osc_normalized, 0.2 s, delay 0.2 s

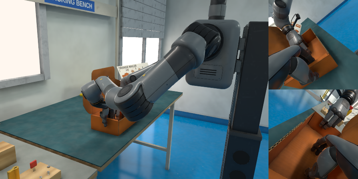R 512 -67 839, 0 0 -100, 6 100 0, 52, tips 17 12 124, 27 82 124, 6 80 124, -13 40 66. L 494 101 878, 0 -4 -100, -1 100 -4, 15, tips 17 -31 124, 25 -63 124, 6 -63 125, -13 -40 67. Base. Camera -16 931 1299, 39 -89 -24, -91 -41 4

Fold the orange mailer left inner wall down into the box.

[0.000, 0.000, 0.000, 0.000, 0.000, 0.000, -0.05, 0.000, 0.000, 0.000, 0.000, 0.000, 0.000, 0.000, 0.000, 0.000, 0.000, 0.000, 0.000, 0.000, 0.000, 0.000, 0.000, 0.000, 0.000, 0.89, 0.003, -0.033, -0.009, -0.001, 0.002, -0.003, 0.000, 0.014, -0.006, 0.000, 0.000, 0.000, 0.000, 0.000, 0.000]
